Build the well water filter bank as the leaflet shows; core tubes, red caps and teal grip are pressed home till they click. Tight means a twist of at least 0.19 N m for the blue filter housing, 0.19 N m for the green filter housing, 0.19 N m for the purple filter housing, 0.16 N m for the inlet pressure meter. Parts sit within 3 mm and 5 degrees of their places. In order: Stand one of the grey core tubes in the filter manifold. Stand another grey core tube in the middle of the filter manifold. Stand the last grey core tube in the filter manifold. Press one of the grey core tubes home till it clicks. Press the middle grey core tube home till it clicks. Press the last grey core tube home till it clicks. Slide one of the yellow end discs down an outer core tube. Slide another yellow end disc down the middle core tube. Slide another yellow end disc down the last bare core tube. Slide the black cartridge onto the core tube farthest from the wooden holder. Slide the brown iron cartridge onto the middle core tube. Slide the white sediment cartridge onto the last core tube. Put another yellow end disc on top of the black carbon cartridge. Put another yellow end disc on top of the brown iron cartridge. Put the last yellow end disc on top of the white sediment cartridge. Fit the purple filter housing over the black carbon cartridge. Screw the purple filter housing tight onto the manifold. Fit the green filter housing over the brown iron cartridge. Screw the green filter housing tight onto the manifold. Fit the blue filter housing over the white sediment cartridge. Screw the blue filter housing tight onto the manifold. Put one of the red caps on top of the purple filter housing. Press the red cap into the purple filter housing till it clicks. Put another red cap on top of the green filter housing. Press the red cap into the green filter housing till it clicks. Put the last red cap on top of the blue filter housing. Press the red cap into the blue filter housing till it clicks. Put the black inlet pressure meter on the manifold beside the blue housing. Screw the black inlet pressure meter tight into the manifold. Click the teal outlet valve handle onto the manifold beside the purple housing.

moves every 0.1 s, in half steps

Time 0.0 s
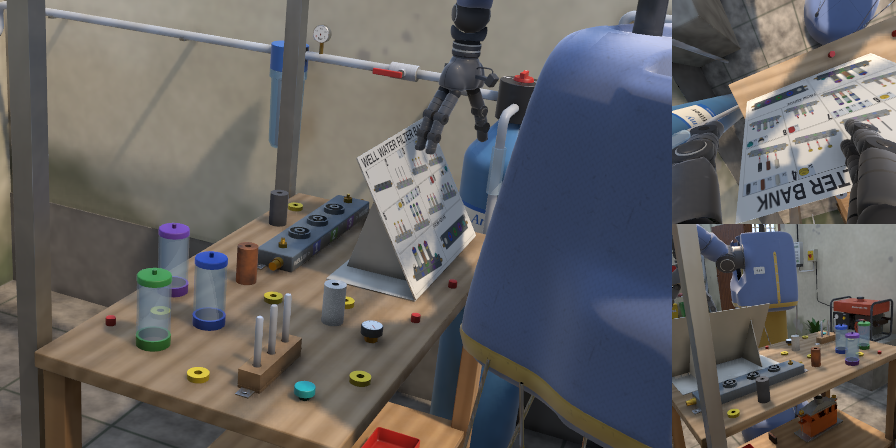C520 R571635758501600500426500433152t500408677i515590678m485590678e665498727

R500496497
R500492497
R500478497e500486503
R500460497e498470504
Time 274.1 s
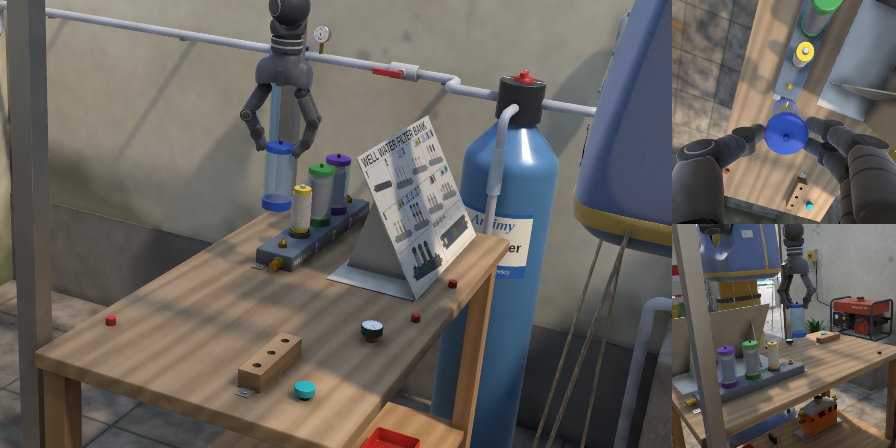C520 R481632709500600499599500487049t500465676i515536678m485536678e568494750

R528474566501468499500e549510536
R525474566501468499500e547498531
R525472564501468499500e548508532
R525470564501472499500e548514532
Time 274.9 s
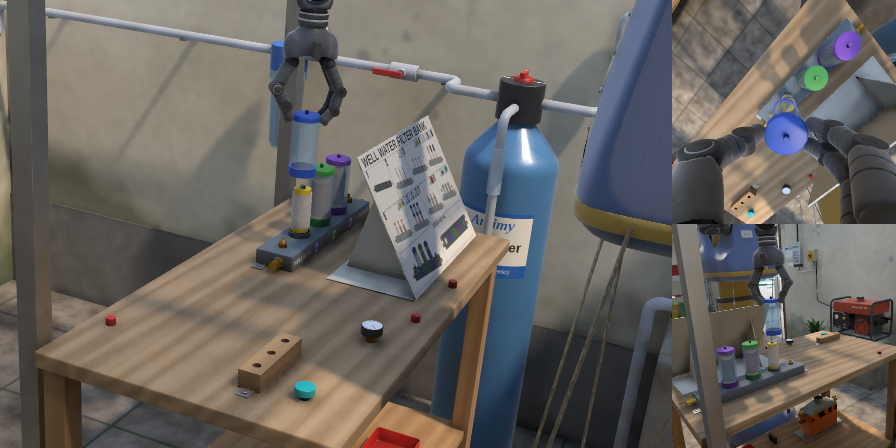C520 R492623738500600500596500529049t500465676i515536678m485536678e589494761

R506516516
R501518501500498500500
R502514496
R502506496
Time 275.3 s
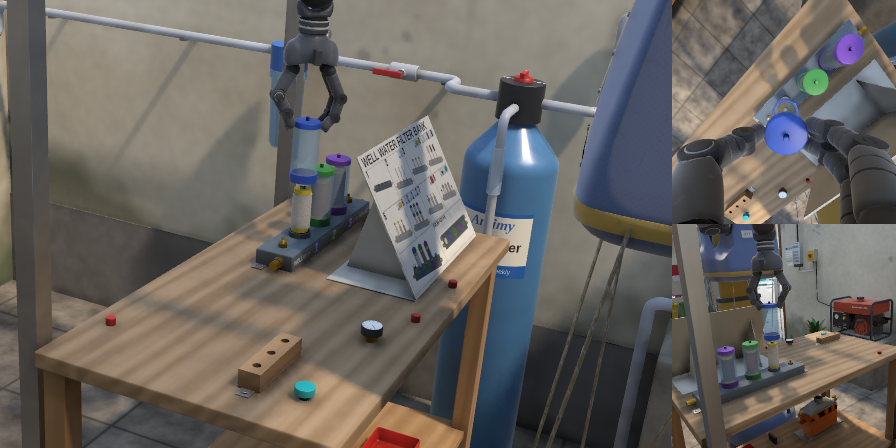C520 R492627739500600499595500531049t500465676i515536678m485536678e589496762

hold
hold
hold
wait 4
R501504499
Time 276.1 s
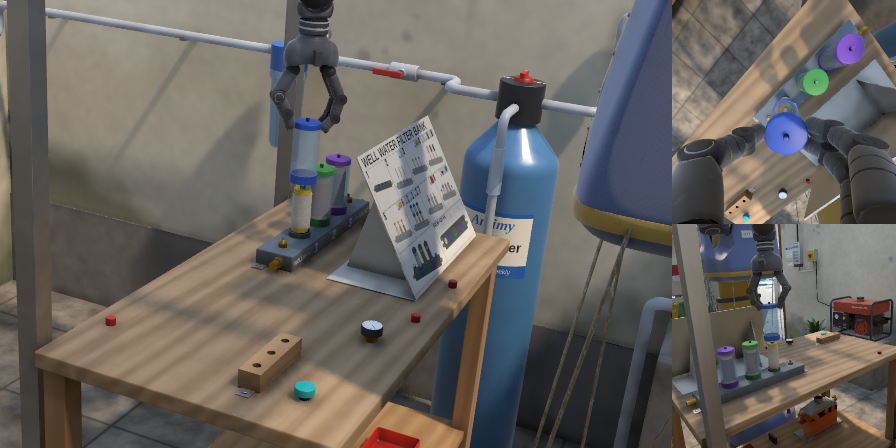C520 R492627739500600499595500530049t500465676i515536678m485536678e589496762

R500514500499500499500
R500526500
R499538499
R500554497
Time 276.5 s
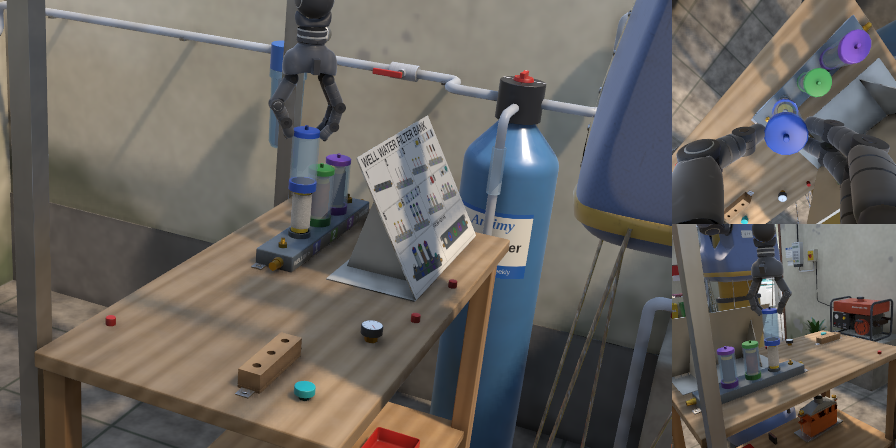C520 R492633740501600499595499530049t500465676i515536678m485536678e587500762

R502564496e487552504
R502568496e490566507
R503568497e491562505
R503558497
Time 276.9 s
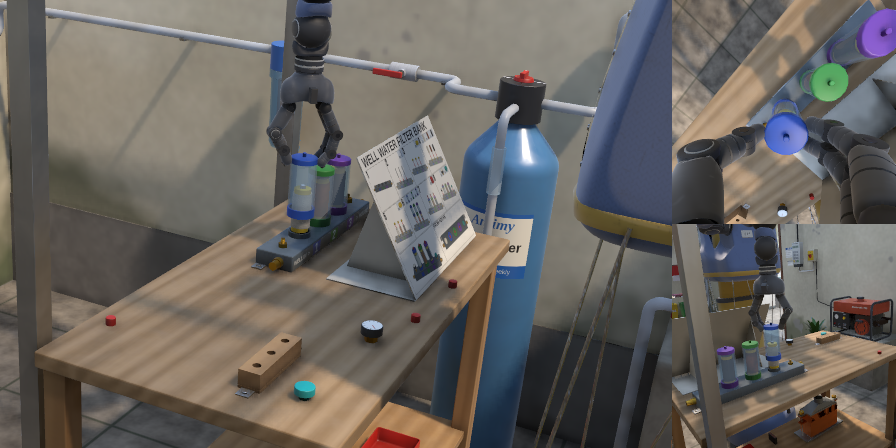C520 R492648740501600499595499530049t500465676i515536678m485536678e585511763

R500544497
R500520497
R502502496
hold
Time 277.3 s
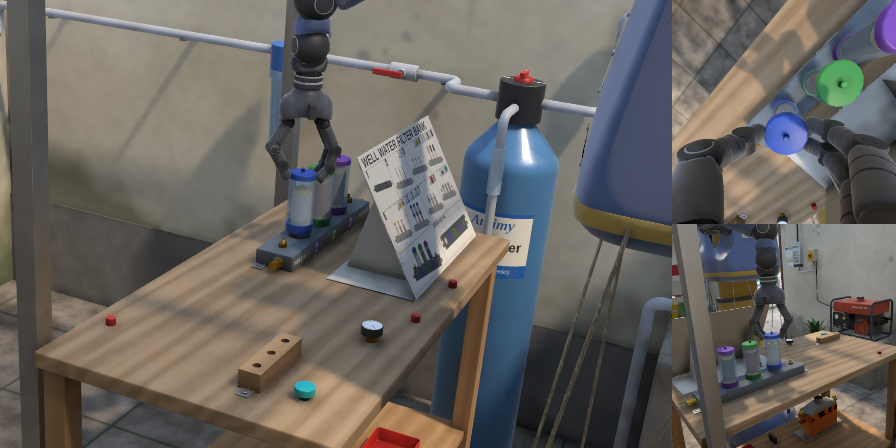C520 R492655740501600499595499530049t500465676i515536678m485536678e584515763

hold
R501498499
R501502499
R500504497
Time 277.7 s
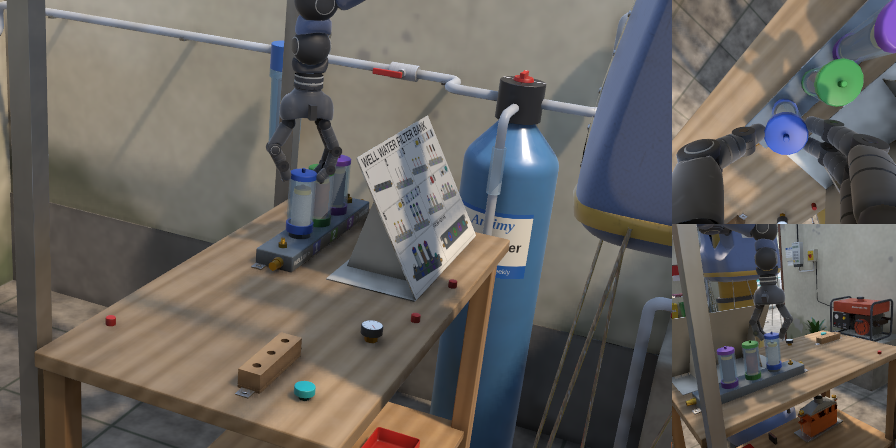C520 R492655740501600499595500530049t500465676i515536678m485536678e584515763

R500506497
R501494499
hold
hold
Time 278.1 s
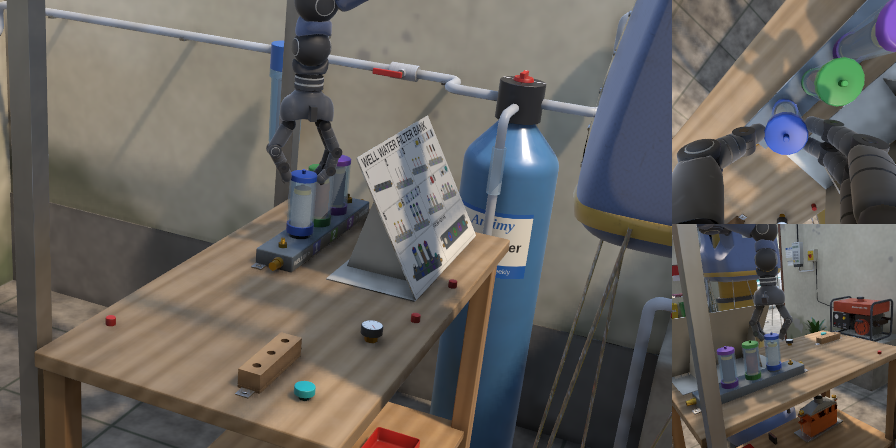C520 R492655739501600499595500531048t500465676i515536678m485536678e584515763

R500496497
hold
hold
R499496499500522500500
R500496500500550500500
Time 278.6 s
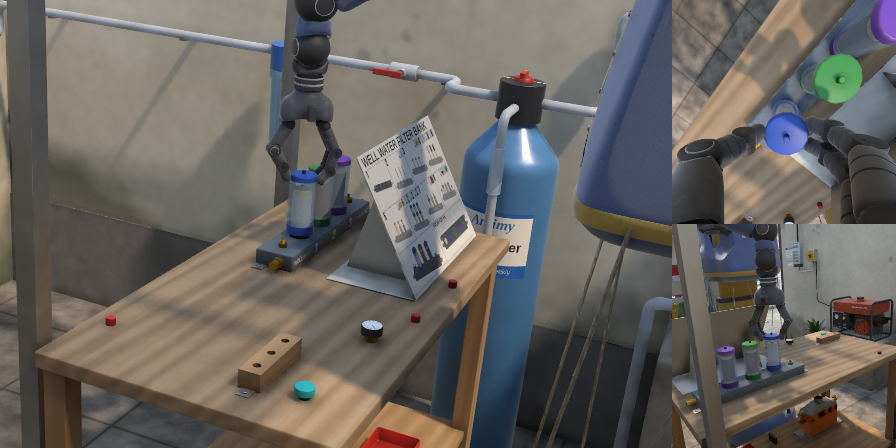C520 R492655739501600499598499520048t500465676i515536678m485536678e584516763

R500496500500576500500
R500496500501592501500e508526506
R503496500501600501500
R503496500500602500500
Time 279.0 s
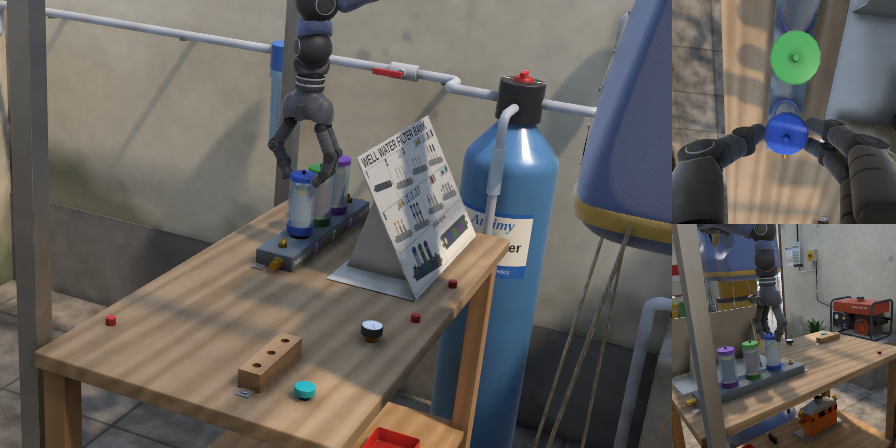C520 R493656740500600499590500456048t500465676i515536678m485536678e586521765

R503496500500600500500
R501496499501598501500e508524503
R503496497501598501500
R503496497500598500500
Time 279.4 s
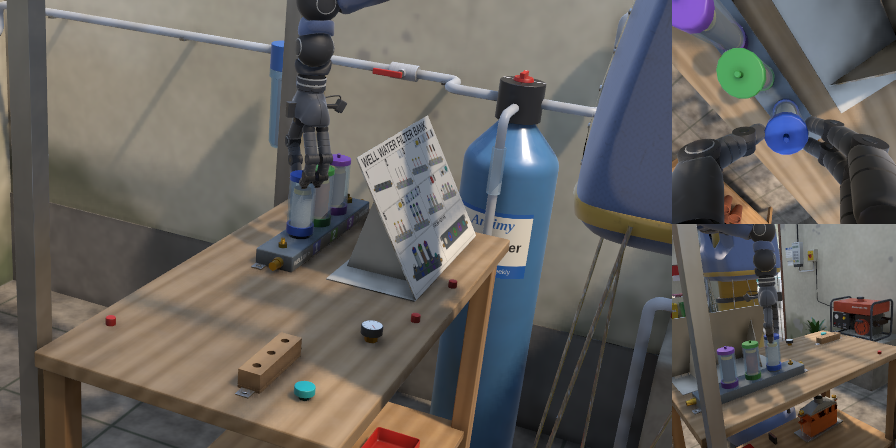C520 R493656740499600500537500407048t500465676i515536678m485536678e589526766

R503496497500598500500
R504496496501598501500
R503498494501598501500e500516500
R503496494500598500500
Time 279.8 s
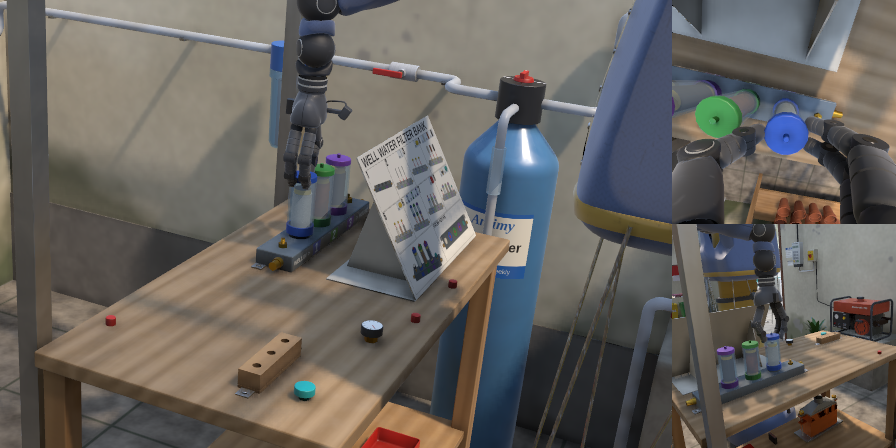C520 R493656740499600501475501403048t500465676i515536678m485536678e591531767

R503496494500596500500
R502498493500598500500
R502496493501598501500e499522499
R500496494501598501500
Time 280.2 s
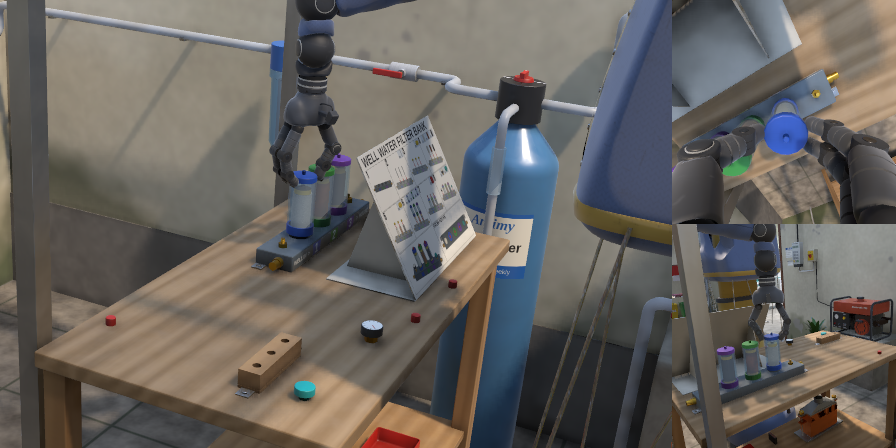C520 R494656740500600502413501452048t500465676i515536678m485536678e591535767

R500498494500598500500
R500498494500598500500e493522495
R499498493500598500500
R499498493500598500500e493520495
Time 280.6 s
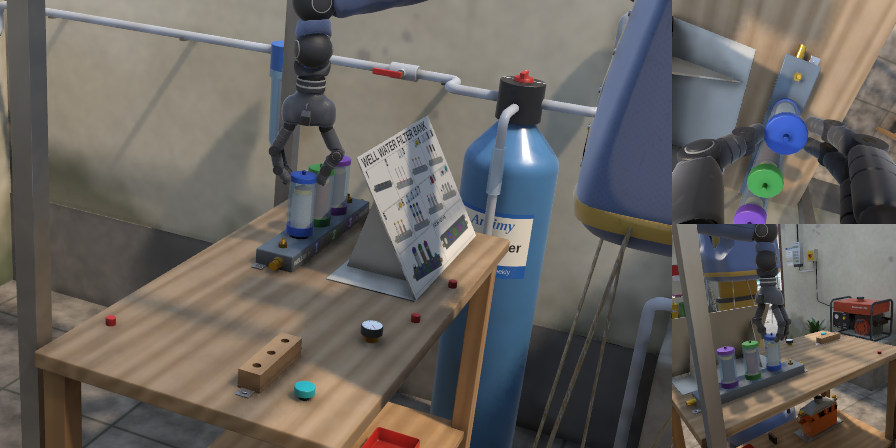C520 R494656739502600502402501522048t500465676i515536678m485536678e591539766

R497498494500598500500t500512497i500490498m500490498
R497498494500598500500t500503500i500497500m500497500
R497498494501592501500t500499500i500501500m500501500e497516497
R499498496501556501500t500498500i500503500m500502500
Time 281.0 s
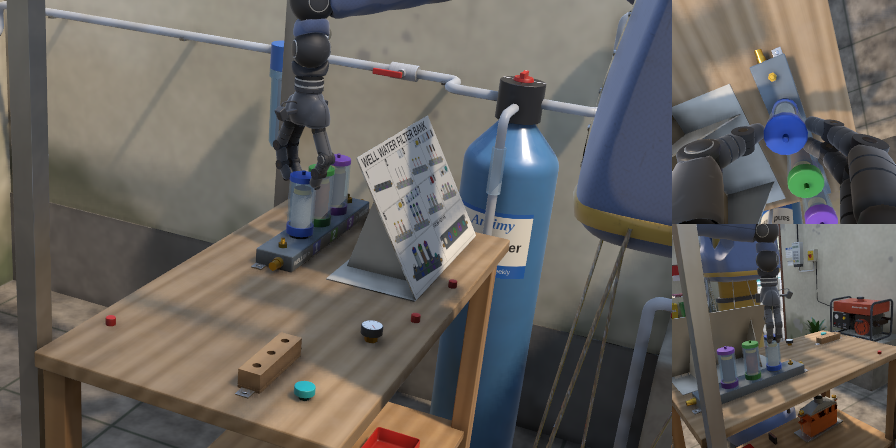C520 R493656739502600501437500578051t500463677i515537678m485537678e591543766

R500498494500522500500t500497500i500504500m500504500
Rt500495500i500505500m500504500
Rt500494500i500504500m500506500
hold
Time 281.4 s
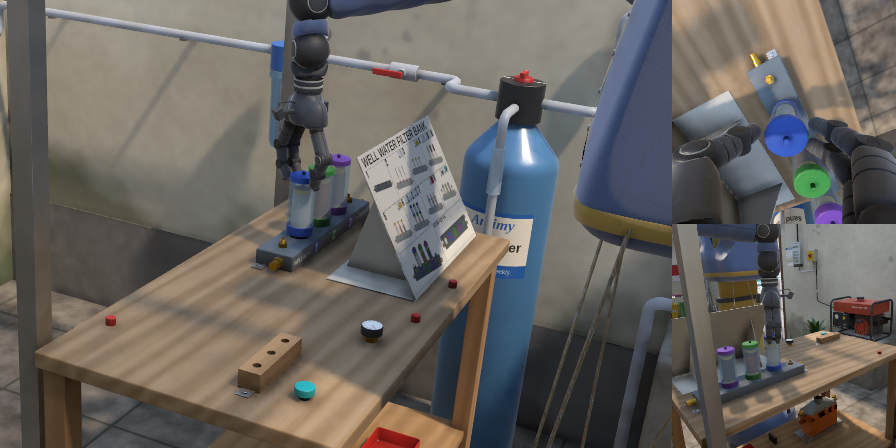C520 R493656739503600501440501580061t500458677i515541678m485542678e590543766

R501496499500494500500m500501500
R501496499500474500500e497484500
R501496499500450500500
R501496499500426500500
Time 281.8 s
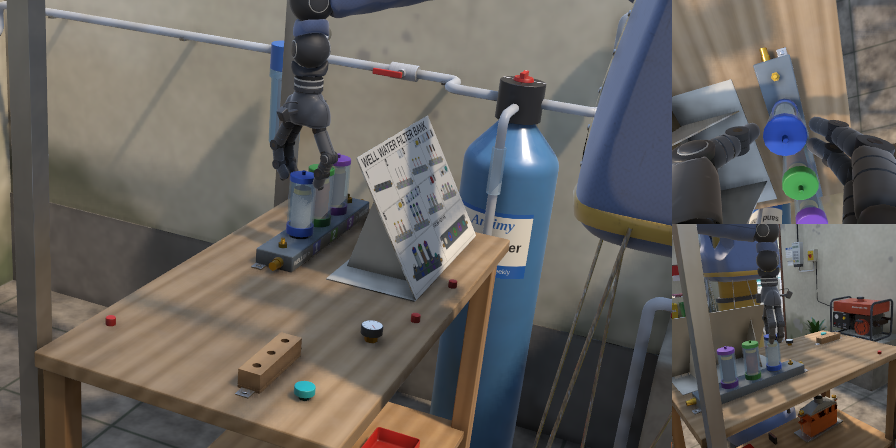C520 R493656739502600501422501562063t500457676i515542678m485543678e590540766

R504498499500410500500e501486501
R503496500500404500500
R503496500500404500500
R503496500500404500500e494484500
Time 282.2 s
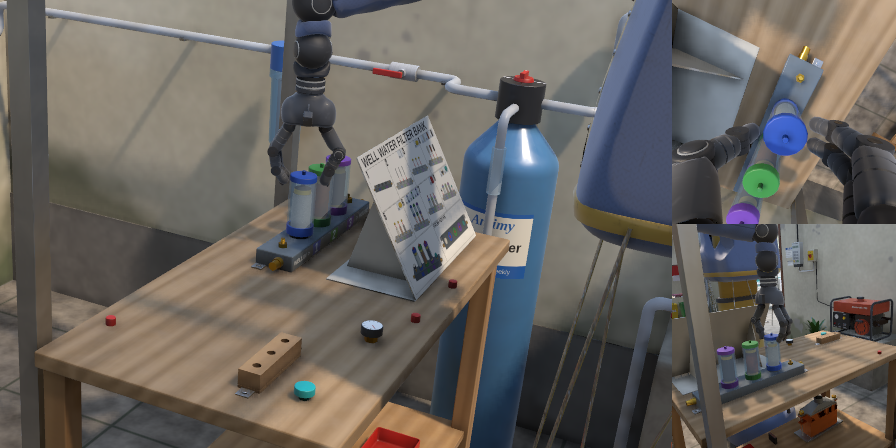C520 R494656739501600502400501497063t500456676i515542678m485543678e590537766

R500496500500402500500
R500496500500402500500
R500496500500404500500e493482498
R500496500500404500500
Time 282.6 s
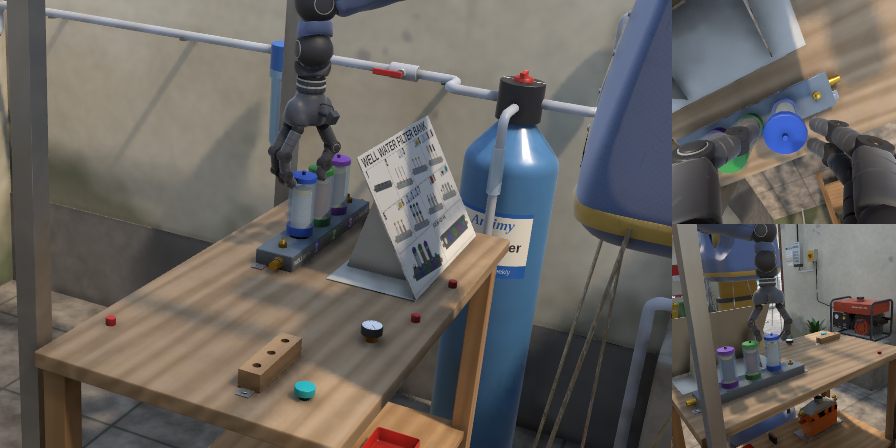C520 R493656740500600502421501439063t500456676i515542678m485543678e590532766

R500496497499404499500
R500496497499402499500e492486497
R499496499500402500500
R499496499500404500500e490480498
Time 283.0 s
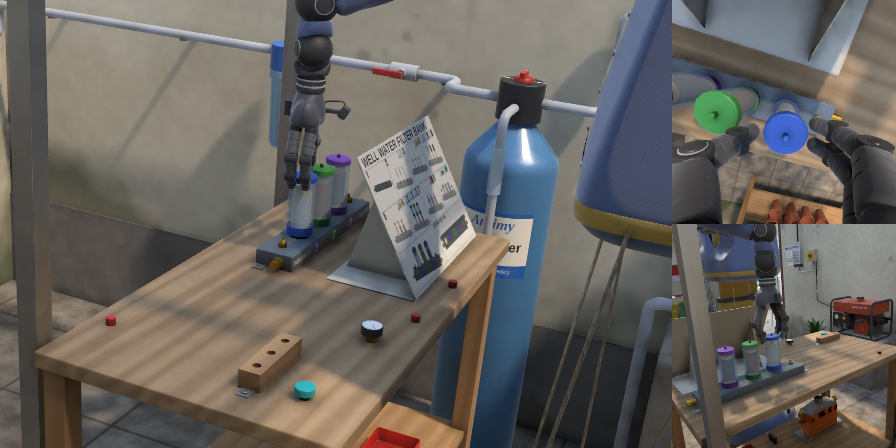C520 R493656740500600500490500400063t500456676i515542678m485543678e589528766

R499496499500402500500
R500496497500402500500
R499496496500400500500e483476491
R499496496501398499500
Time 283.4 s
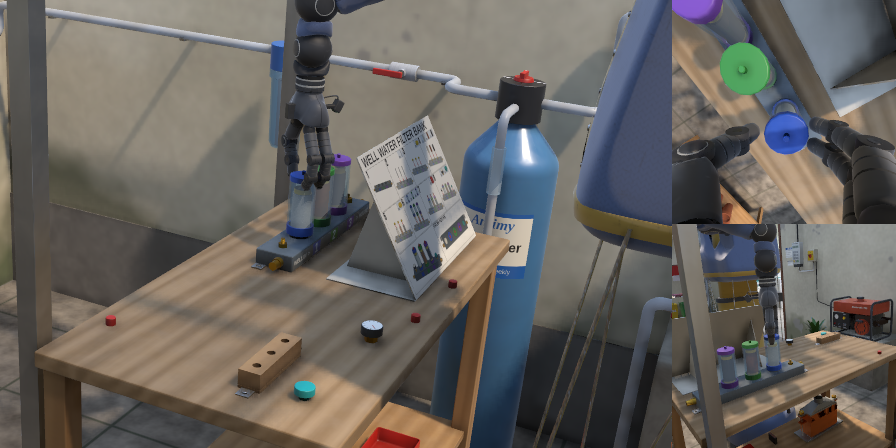C520 R492656740500600500559500419063t500456676i515542678m485543678e587523765

R499496496501398499500
R502498496500398500500
R500496494500400500500e488476492
R500496494500400500500
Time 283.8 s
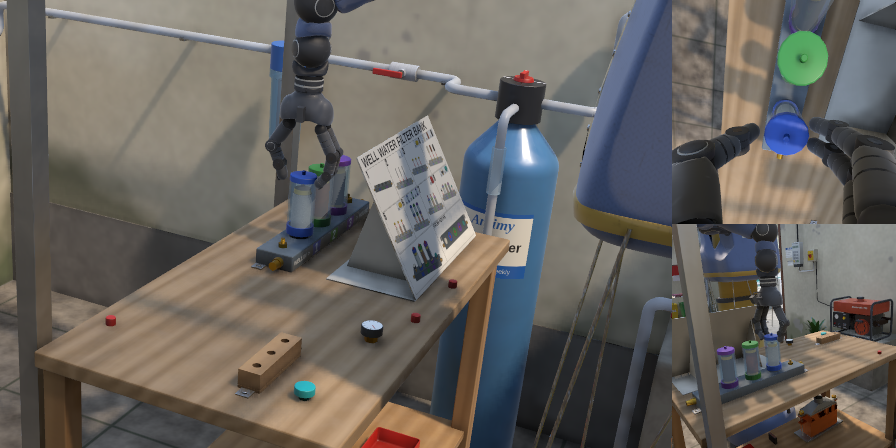C520 R492656740501600500598499481063t500456676i515542678m485543678e584518763

R500496494500398500500
R502496496500398500500e485476489
R502496496500400500500
R502496496501398499500t500505500i500495500m500495500
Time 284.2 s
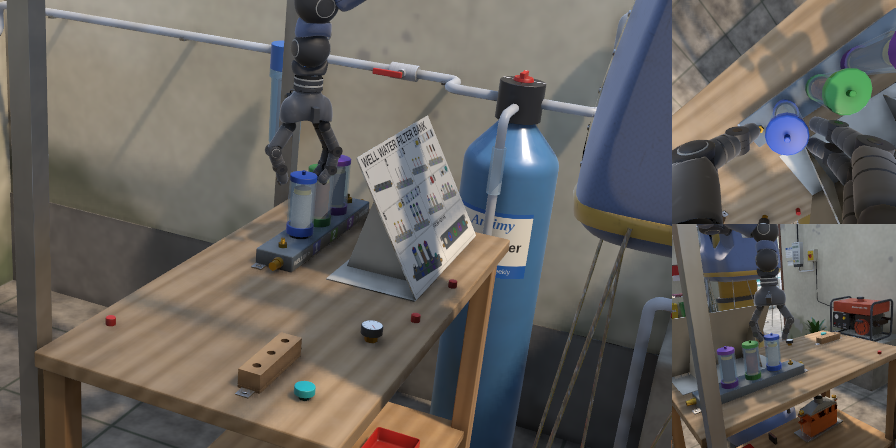C520 R492656739501600500585499553063t500457676i515542678m485543678e581511761

R504498496501398499500e481472485
R504494496500406500500t500505500m500495500
R503496497500442500500t500505500i500495500m500495500
R502496496500478500500t500505500i500495500m500495500
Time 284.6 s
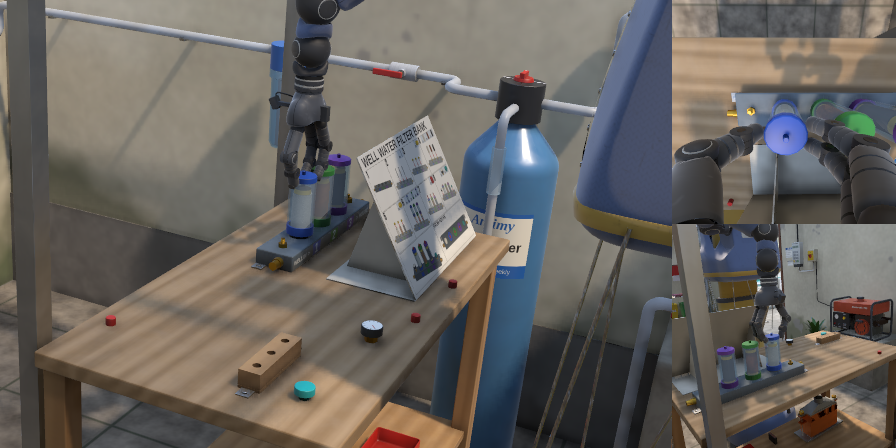C520 R493656739501600500545499589052t500462677i515537678m485537678e578505759

R502498496500496500500t500505500m500501500
Rt500503499i500498499m500497499
R500498497500504500500t500510497i500493498m500492498
R500498497500526500500t500516495i500487497m500485497e508524509
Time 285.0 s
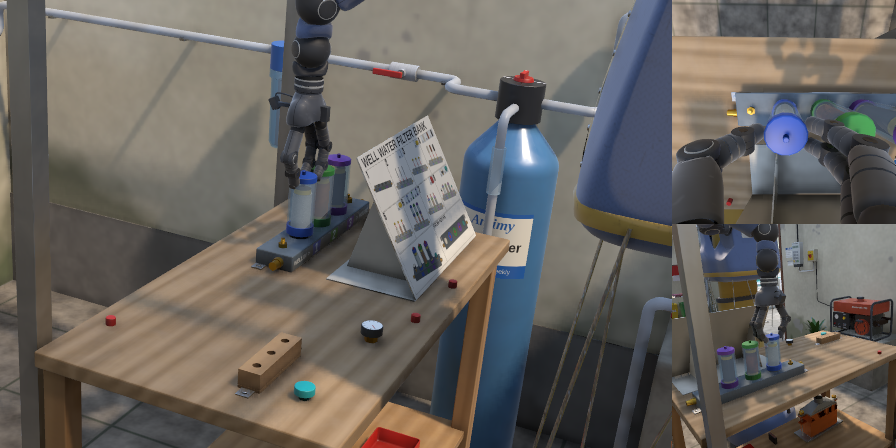C520 R493656739501600500547499588050t500464676i515536678m485537678e578506759

R500496497500552500500t500517495i500486497m500485497
R501496499500574500500t500517496i500486497m500484497
R499496499501592501500m500485497
R499496499501600501500
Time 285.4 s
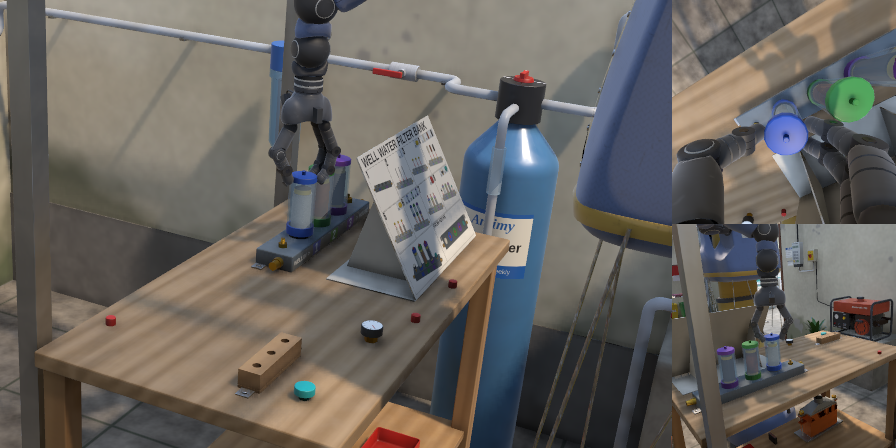C520 R492656739501600500583499556049t500465676i515536678m485536678e581512761

R499496499501600501500e512532510
R500496500501600501500
R501498499500600500500
R501498499499602501500e508532506
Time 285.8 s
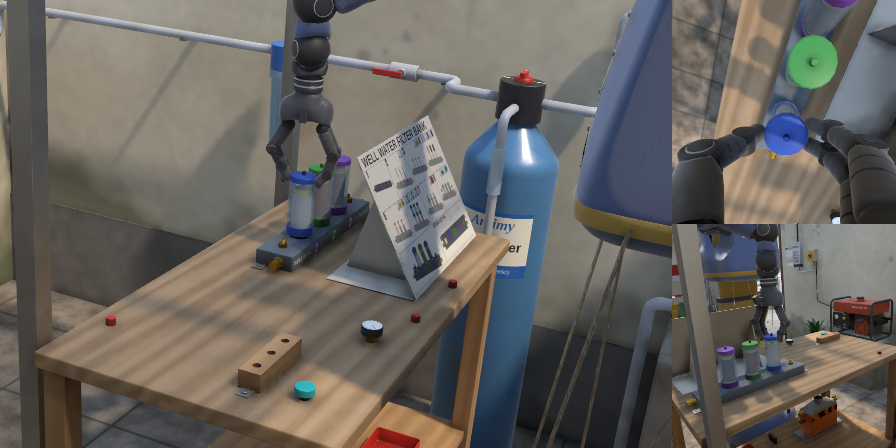C520 R492656740501600500597499476049t500465676i515536678m485537678e584519763

R501496499501602501500
R500496497501600501500
R500498497501600501500
R501498499501600501500e507526505
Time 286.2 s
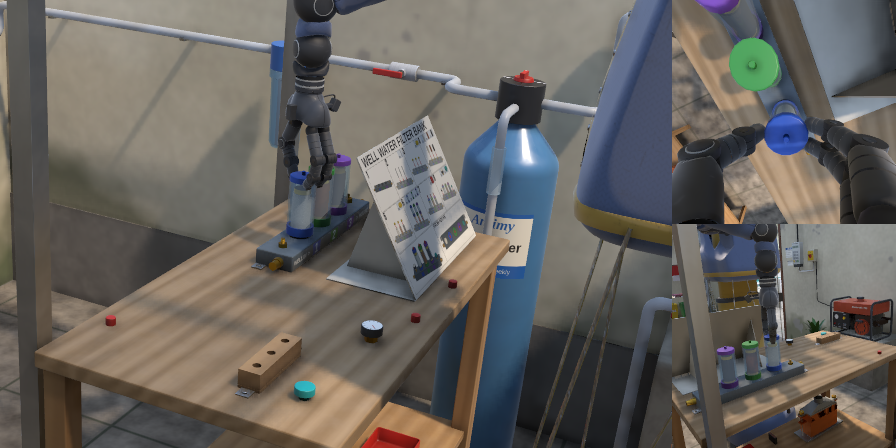C520 R493656740501600500563500422049t500465676i515536678m485537678e587524765

R501498499500602500500
R500498497500602500500
R500498497501600501500e506528503
R502498496501600501500
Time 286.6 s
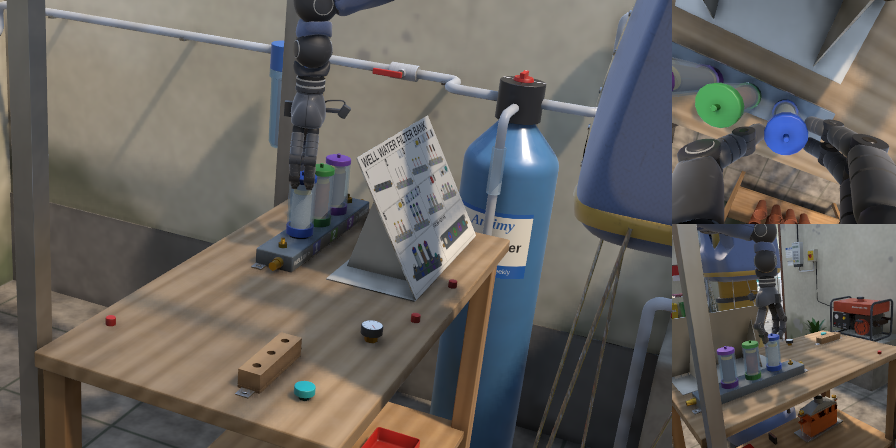C520 R493656740501600500484500401049t500465676i515536678m485536678e589529766

R502498496501600501500
R500498497501602501500e504526502
R500498497500600500500
R502498496500600500500e503520500
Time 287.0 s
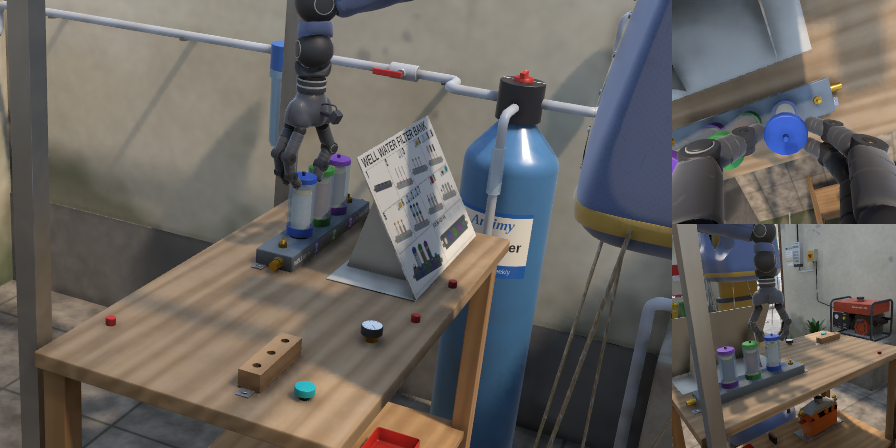C520 R494656740501600500422500438049t500465676i515535678m485536678e591534767

R500498497500602500500
R500498497501602501500
R502498496501600501500e499522499
R500498494500602500500
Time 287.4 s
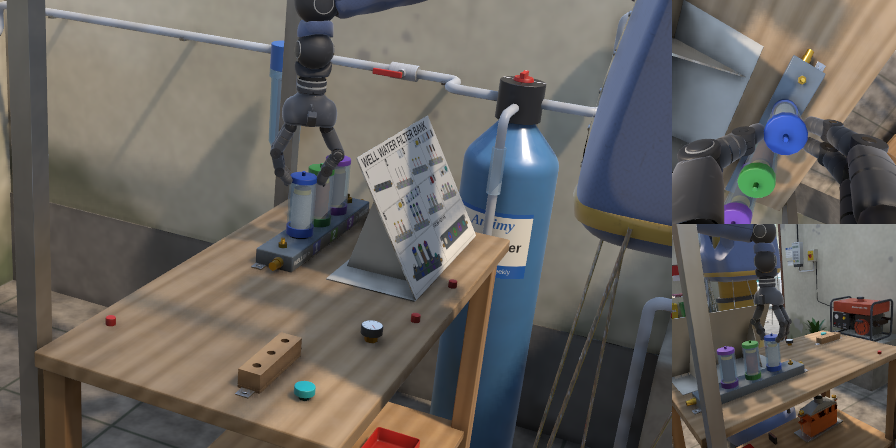C520 R494656739501600500400501507049t500464677i515535678m485536678e592538767

R499498496500600500500t500515496i500489498m500488498
R499498496500600500500t500506498i500495499m500495499e497522497
R499498496500600500500t500499500i500501500m500501500
R502498496500576500500t500498500i500502500m500502500
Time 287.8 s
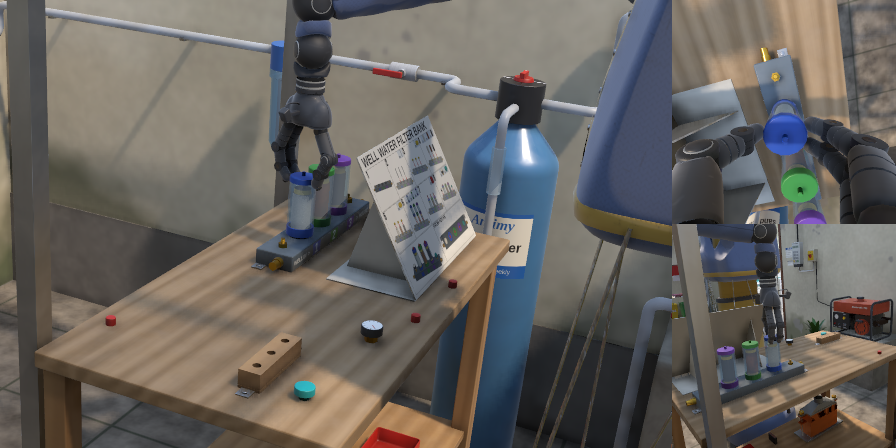C520 R493657739501600500430501572051t500463677i515536678m485537678e592542767

R502498496500536500500t500498500i500504500m500503500
Rt500497500i500504500m500504500
Rt500493500i500507500m500506500
Rt500495500i500504500m500504500
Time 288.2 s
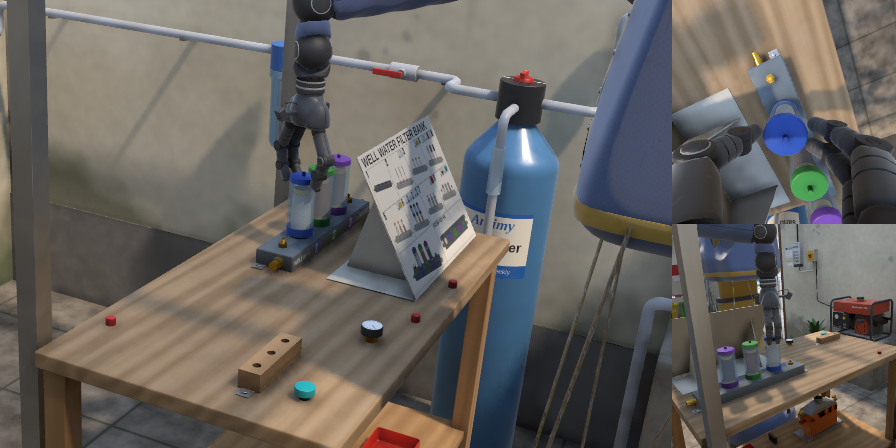C520 R493657739501600500437501577061t500458677i515541678m485542678e592543767

Rm500502500
R503496497500484500500e492474500
R503496497500462500500e489460499
R501494499501436501500
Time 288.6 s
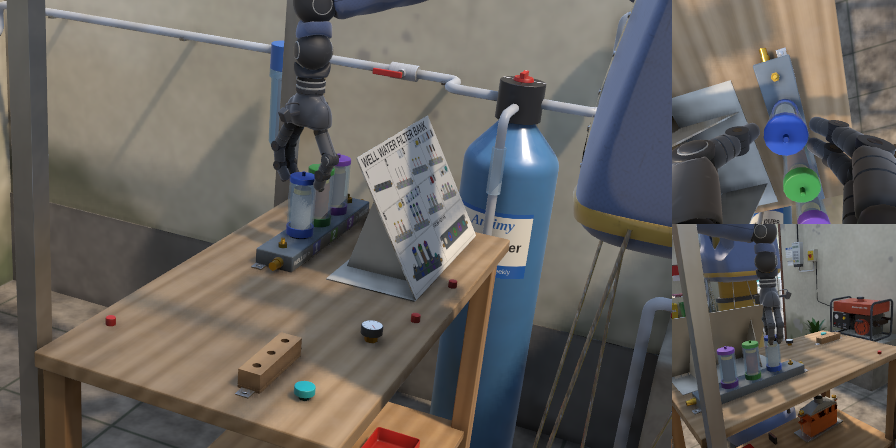C520 R494657739501600500427501568063t500456677i515542678m485543678e591538767

R501496499500416500500
R501496501500406500500e493484498
R501496501500402500500
R501496499500402500500
